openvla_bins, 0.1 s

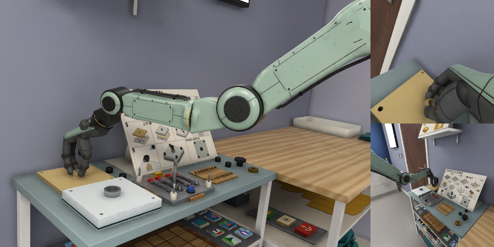R -324 137 945, -13 97 21, -83 -22 52, 14, tips 19 38 148, 31 71 150, 8 71 150, -13 48 77. Base. Camera 377, 9 -98 -19

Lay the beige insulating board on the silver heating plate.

128 128 128 128 128 128 0 128 128 128 128 128 128 128 128 128 128 128 128 128 128 128
